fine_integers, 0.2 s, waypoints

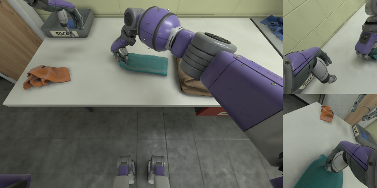R 597 99 817, -3 -13 -99, 19 97 -14, 8, tips 15 33 125, 21 55 126, 4 57 125, -13 54 122. L 629 282 962, 0 0 -100, -94 34 0, 43, tips 15 -18 125, 21 -76 126, 4 -75 126, -12 -76 122. Base. Head 0 62. Camera 163 0 1252, 47 0 -88, 0 -100 0
59730,9949,81728,-3047,-31064,2109,824,1484,3284,12482,2088,5537,12592,408,5681,12512,-1300,5415,12193,62892,28222,96189,-17977,25727,-32,4261,1518,-1793,12462,2104,-7581,12553,435,-7527,12564,-1213,-7582,12151,0,0,0,15,10832

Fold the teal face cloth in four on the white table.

59633,9749,81628,-3059,-31078,2108,0,1500,3891,12404,2081,4929,12519,409,5265,12556,-1300,4815,12193,62924,28192,96167,-17978,25729,-28,4300,1532,-1742,12461,2101,-7587,12551,438,-7533,12560,-1211,-7588,12148,-1,17,1,15,10824
